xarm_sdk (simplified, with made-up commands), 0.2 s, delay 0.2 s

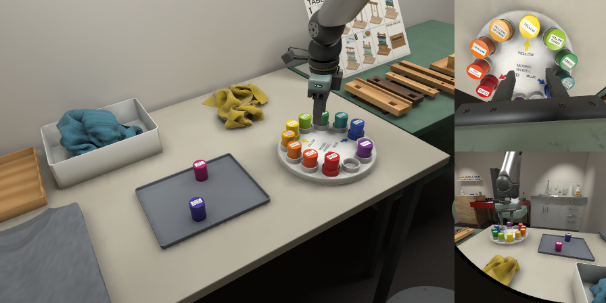R 162 -446 872, 0 -1 -100, -77 -63 1, 50. Base. Camera 715 156 1361, -34 -73 -60, -87 48 -9
arm.set_servo_cartesian([162.1, -445.7, 871.9, 179.5, -0.2, -50.7])
arm.set_gripper_position(390)
base.move(0.0, 0.0, 0.0)

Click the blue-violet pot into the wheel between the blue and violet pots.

arm.set_servo_cartesian([265.6, -432.3, 871.2, 179.5, 0.0, -62.8])
base.move(-0.1, 0.0, 0.0)
